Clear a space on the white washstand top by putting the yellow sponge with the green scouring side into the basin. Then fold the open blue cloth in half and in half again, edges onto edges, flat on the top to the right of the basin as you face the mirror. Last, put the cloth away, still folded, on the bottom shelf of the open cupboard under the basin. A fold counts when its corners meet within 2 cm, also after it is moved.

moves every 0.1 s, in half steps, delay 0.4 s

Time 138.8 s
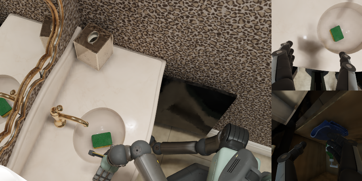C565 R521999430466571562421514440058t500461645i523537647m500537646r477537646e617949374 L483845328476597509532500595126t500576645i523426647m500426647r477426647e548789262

hold
R500498500
R502500499
R506504499
R510510494
R509512492
R505512490
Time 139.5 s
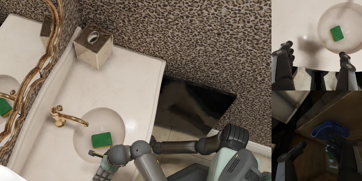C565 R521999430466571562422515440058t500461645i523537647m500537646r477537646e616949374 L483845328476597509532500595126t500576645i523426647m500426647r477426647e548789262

R501510490
R501510490
R503510493
R502510496
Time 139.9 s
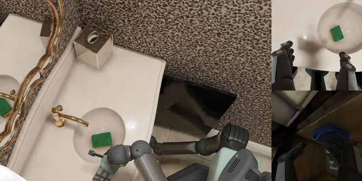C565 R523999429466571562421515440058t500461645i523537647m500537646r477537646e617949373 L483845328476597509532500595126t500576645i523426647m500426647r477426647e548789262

R502508496
R503506498
hold
R500498500
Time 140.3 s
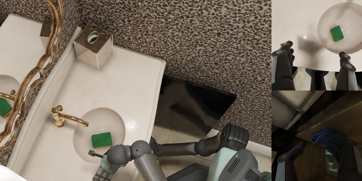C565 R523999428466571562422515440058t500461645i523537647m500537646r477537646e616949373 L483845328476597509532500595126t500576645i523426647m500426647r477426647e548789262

hold
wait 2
R500494500
R500490500
R502484499
